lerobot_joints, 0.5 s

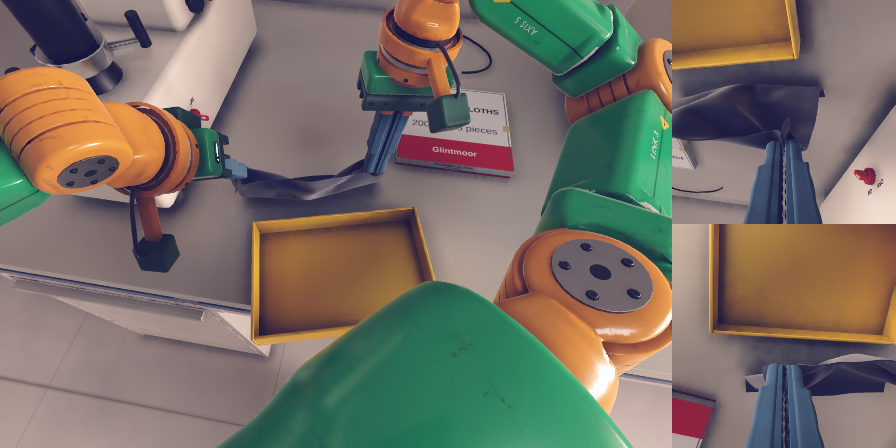R joints 77 73 -48 120 -78 109 -103, 307 -245 966, 8 11 -99, 48 87 13, 2. L joints 100 12 -86 101 77 -69 61, 397 -92 968, 37 -42 -83, 57 81 -15, 2. Torso joints 744. Camera 108 -41 1296, 41 -29 -87, -58 -81 0
{"right_j1.pos": 76.9, "right_j2.pos": 72.8, "right_j3.pos": -48.5, "right_j4.pos": 119.7, "right_j5.pos": -77.6, "right_j6.pos": 109.4, "right_j7.pos": -102.7, "right_grip.pos": 2, "left_j1.pos": 99.5, "left_j2.pos": 12.1, "left_j3.pos": -86.2, "left_j4.pos": 101.2, "left_j5.pos": 76.5, "left_j6.pos": -68.6, "left_j7.pos": 61.1, "left_grip.pos": 2, "t1.pos": 744.1}

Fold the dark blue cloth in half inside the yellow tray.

{"right_j1.pos": 110.6, "right_j2.pos": 82.1, "right_j3.pos": -59.8, "right_j4.pos": 122.5, "right_j5.pos": -52.5, "right_j6.pos": 115.0, "right_j7.pos": -96.1, "right_grip.pos": 7, "left_j1.pos": 107.8, "left_j2.pos": 18.3, "left_j3.pos": -73.7, "left_j4.pos": 112.8, "left_j5.pos": 90.2, "left_j6.pos": -74.8, "left_j7.pos": 73.2, "left_grip.pos": 0, "t1.pos": 744.7}
